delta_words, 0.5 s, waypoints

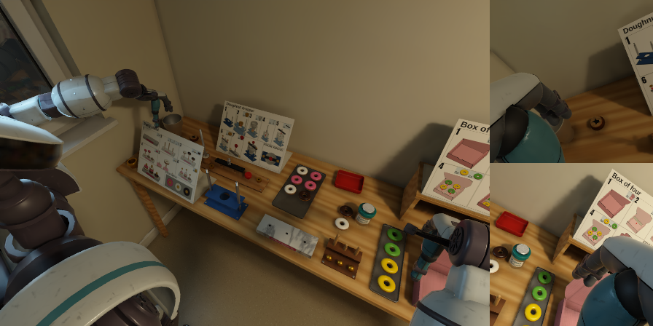R 424 603 275, 0 100 0, 63 0 78, 119, tips 21 -14 152, 30 130 154, 6 130 155. L -422 641 987, 0 100 0, -21 0 -98, 114, tips 22 9 153, 30 -125 155, 6 -126 154. Base. Camera 1775, -3 70 71, 100 4 0

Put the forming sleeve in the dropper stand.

R left 1 near 1 L left 108 down 28 near 44 ccw 6 close 37t500481501i500517500m500518500 B500500500
